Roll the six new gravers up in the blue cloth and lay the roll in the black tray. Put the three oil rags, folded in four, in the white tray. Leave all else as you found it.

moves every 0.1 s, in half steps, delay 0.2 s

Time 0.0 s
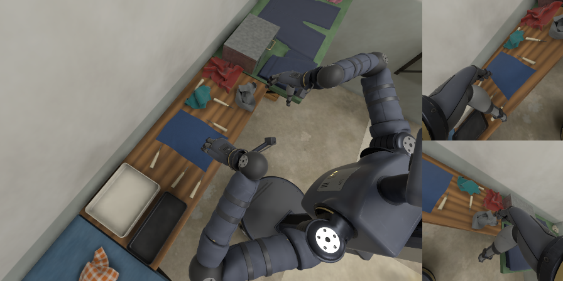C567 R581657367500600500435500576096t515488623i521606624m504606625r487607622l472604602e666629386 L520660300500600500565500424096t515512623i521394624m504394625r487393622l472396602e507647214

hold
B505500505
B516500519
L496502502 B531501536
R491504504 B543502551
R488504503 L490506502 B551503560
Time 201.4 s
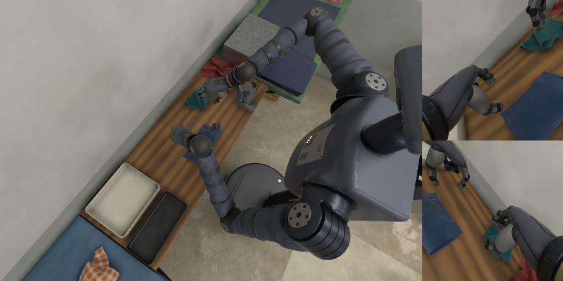C567 R512682375483598495401483502043t515518624i521575625m504575625r487576622l472578609e608613419 L484690327494599509572510432058t515490624i523417625m506416625r490460566l478461560e533687245

R550484531506500508500t500498500i500502500m500502500r500502500l500502500 L542494502501488502500t500503500i500497500m500497500e512504497
R548486530503502507500 L539496501499488503500t500506500i500494500m500495500e511504500
R540488527502502506500t500497500i500502500m500502500r500502500l500502500 L533496501500490504500t500503500i500497500m500497500e504502498
R531492522503500503500r500502500 L527498502501492502500t500506500i500494500m500494500e504502498
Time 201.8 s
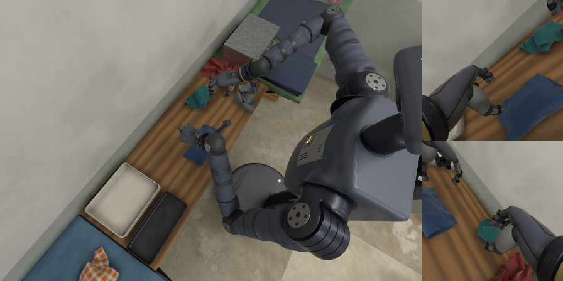C567 R523679382476597499403476502047t515516624i522577625m504578625r487578622l472580609e624612421 L493689328490599508579513439068t515495624i523411625m506411625r490460566l478461560e535688244

R522494515503500503500m500501500 L518500501500494500500
R511498506 L511500500
hold
R500500500
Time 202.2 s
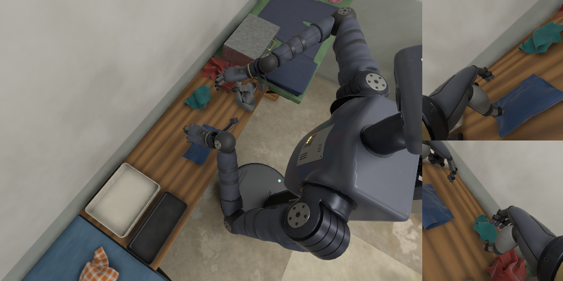C567 R528677386474597501403474502050t515514624i522579625m504579625r487580622l472581609e632612421 L497688328489599508581514443080t515500624i524406625m506406626r490460566l478461560e537688244

hold
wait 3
Lt500503500i499497500m500498500r500501505l501500501
Lt500507500i498496501m499494500r499499524l502503513
Lt500510499i498491499m498491500r497474549l499491537
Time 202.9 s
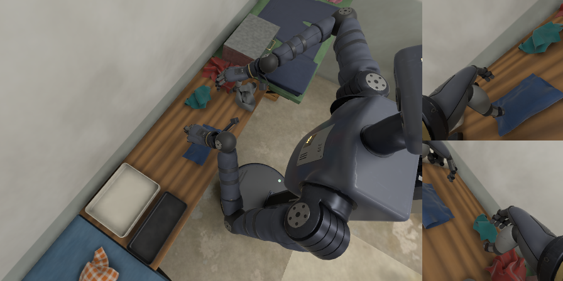C567 R528677386474597500403474502050t515514624i522579625m504579625r487580622l472581609e632612421 L497689328489599508581514443081t515501624i523405625m506405626r490460567l479461560e537688244

Lt501508499i498495500m498491500r497444549l493459546
Li499494499m499494500r499443529l492435528
Lr500462506l492447506
Lr500481498l499476495
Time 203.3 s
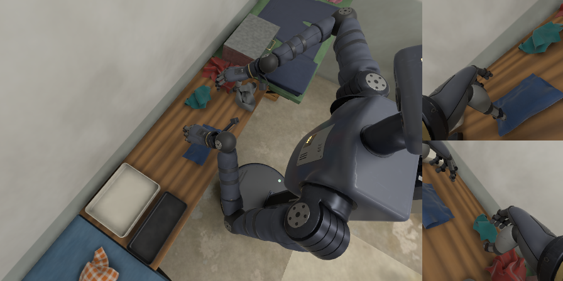C567 R528677386474597501403474502050t515514624i522579625m504579625r487580622l472581609e632612421 L497689328489599508581514443096t515512623i521396625m504395626r487413623l473425610e537688244

Lr500490499l501492496
L504504500t500498501i500501501r500497499l501497498
L513510501497496499500t500493502i500504501m500502500e497500499
L520518502496494495500t500499500i500501500m499500500r500504500l500501501e492498497
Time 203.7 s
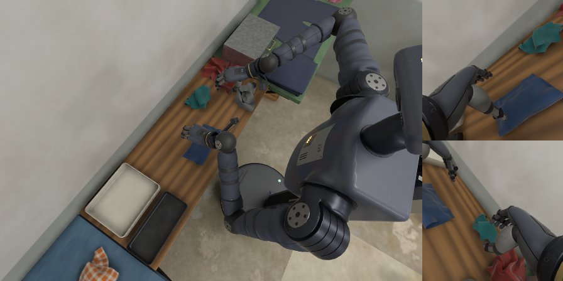C567 R528677386474597501403474502050t515514624i522579625m504579625r487580622l472581609e632612421 L498689328489599508581514443096t515512623i521396625m504394626r488395622l472398603e537688244

L524524501497494493500t500495501i500503501m500503500e489496494
L526528500497492493500i500502500r500504500l501500500e496498495
L527530502495492493500i500503500m500504500l500502501e509504501
L522532501495494493500t499497500i500503500m500504500r500504500l500502501
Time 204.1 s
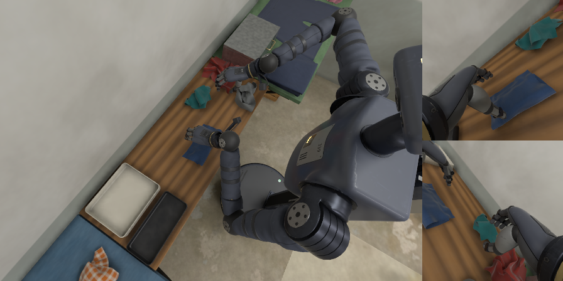C567 R528677386474597500403474502050t515514624i522579625m504579625r487580622l472581609e632612421 L503694328493600505584509447093t516506625i521400626m504397626r488399622l472399604e535688243

L518530501496496495500i500502500m500504500r500503500l500501501
L511528500498498494500t500497500i500503500m500504500r500503500
L504530500m500504500l500502501
L502530499499500498500t500499500i501500500m500499500r500502500l500504502
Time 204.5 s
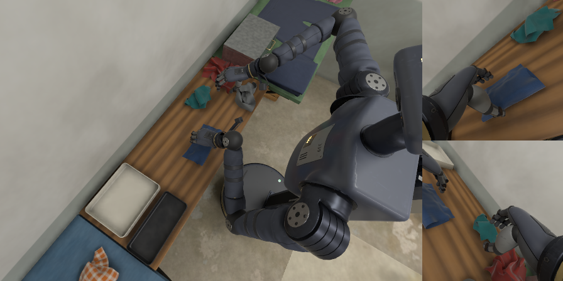C567 R528677386474597500403474502050t515514624i522579625m504579625r487580622l472581609e632612421 L507701328497600502586503450085t515503625i521404626m504401626r488403621l472400605e539689243

L501530497499500498500t500496500i500501500m500501500
L502528499498500496500t500498500i500502500m500503500r500502500l500502501
L500526500i500501500m500501500
L500522500t500494501i500503501m500502500r500502500l500502501
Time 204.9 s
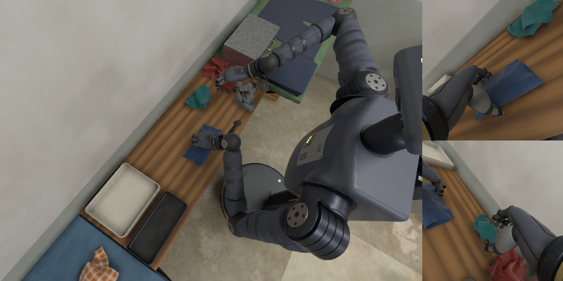C567 R528677386474597501403474502050t515514624i522579625m504579625r487580622l472581609e632612421 L508707328499600501586501450080t515499625i521406626m504403626r488405621l472404607e541690241

L500516500t500501500i500499500m500500499
L500510500t500497500i500502500m500502500r500504500l500503501
Lt500494500i500503500m500502500
Lt500490500i500505500m500503500
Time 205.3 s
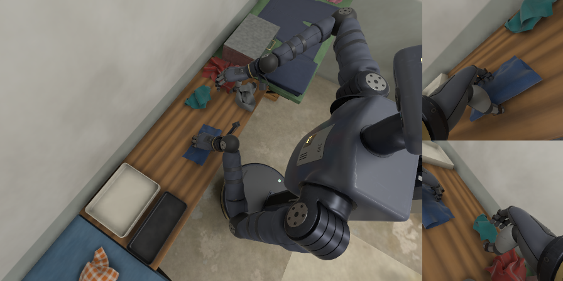C567 R528677386474597501403474502050t515514624i522579625m504579625r487580622l472581609e632612421 L508711328500600501586501450077t515498625i521407626m504405625r488407621l472407608e542690240

L500500500499500498500t500502500i500498500m500501500l500501500
Lt500507499i500498499m500501500r500497500l500499500
hold
hold
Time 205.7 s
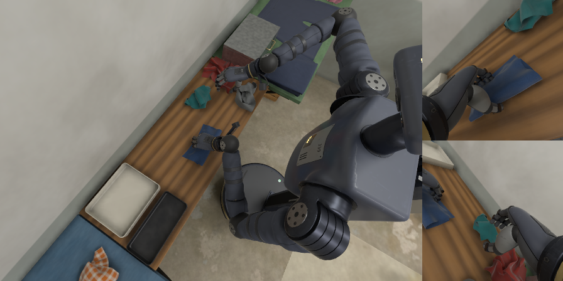C567 R528677386474597501403474502050t515514624i522579625m504579625r487580622l472581609e632612421 L508712328500600500586500450073t515495625i521408626m504407625r488409621l472408608e542690240

L500498500l500499500
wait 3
Lt500497500i500503500m500501500r500507500l500504501
L498498501t500492501i500505501m500502500
L498498501497500499500t500498500i500502500m500501500
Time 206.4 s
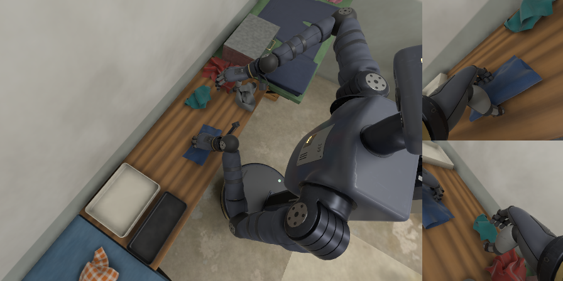C567 R528677386474597500403474502050t515514624i522579625m504579625r487580622l472581609e632612421 L508711328500600500586500450076t515499624i521408625m504408625r488407621l472408608e542690241

L498500501t500495500i500503500m500502500r500503500l500500499
L496500502498500496500t500499500m500503500r500501500
L496500502t500496500i500505500m500505500r500503500l499499499
L497498503498500496500t500497500i500505500m500505500l499498499
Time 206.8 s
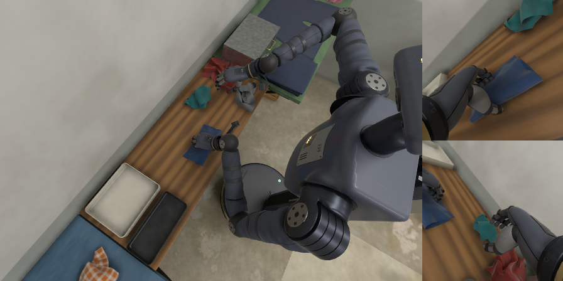C567 R528677386474597500403474502050t515514624i522579625m504579625r487580622l472581609e632612421 L507711329501600499586498450067t515493625i521412625m504409625r488414621l473416610e541690242

L497498503t500496500i500505500m500505500r500504500
L496498502499500498500t500496500i500504500m500505500l499497498e484494503
L498500501497500497500t500496500i500505500m500505500r500504500l499501498e478492499
L497500499i500505500m500505500l499492498
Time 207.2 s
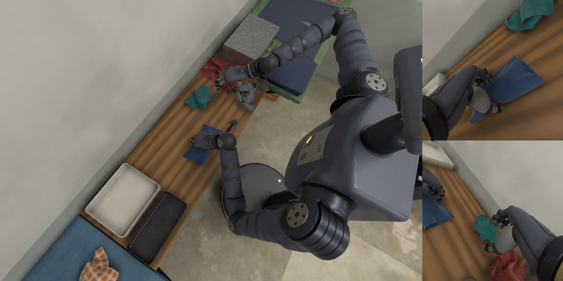C567 R528677386474597501403474502050t515514624i522579625m504579625r487580622l472581609e632612421 L507711329504600498586496450059t515490625i521417625m504416625r488418621l473417611e539689243

L496500502499500498500t500496500i500505500m500505500r500505500
Li500505500m500505500
L500500500499500498500t500500499i500505500
Lt500495500i500502500m500501500r500503500
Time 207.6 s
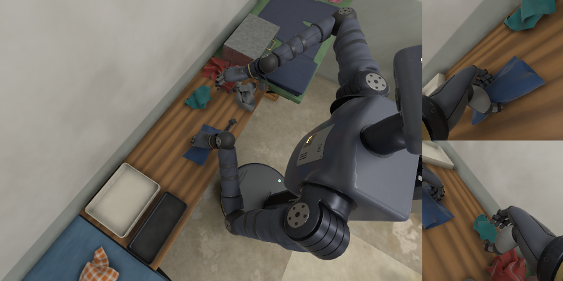C567 R528677386474597501403474502050t515514624i522579625m504579625r487580622l472581609e632612421 L506711329505600497586494450056t515490625i521419625m504420626r488422621l472410609e537689244

Lt500491499i500503499m500502499
Lm500502499r500502500
Lt500491500
Lt500492500i500504500r500502500
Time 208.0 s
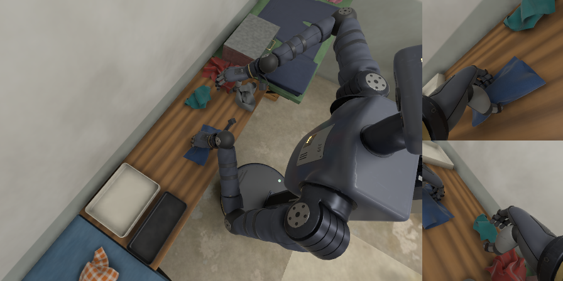C567 R528677386474597500403474502050t515514624i522579625m504579625r487580622l472581609e632612421 L506711329506600496586493450054t515490624i521421625m504421625r488424622l472410609e537688244

Lt500492500m500503500
hold
hold
Lr500502500
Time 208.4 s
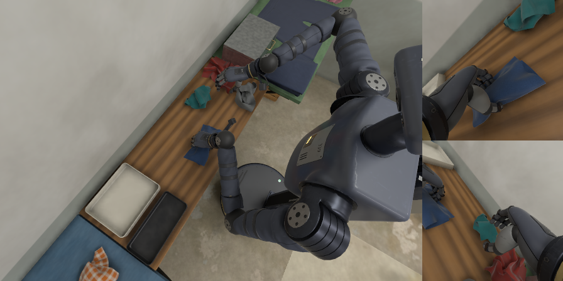C567 R528677386474597501403474502050t515514624i522579625m504579625r487580622l472581609e632612421 L506710329506600496586493450052t515488624i521421625m504422625r488425622l472410609e537688244

L502504499501500502500
Lt500494500i500502500m500501500r499500500l500502500
L502504499501500502500t500498500i500498500m500498500r499494500l500503500
L502504499503500503500t500501500i500496500m500495500r500491500l500503500
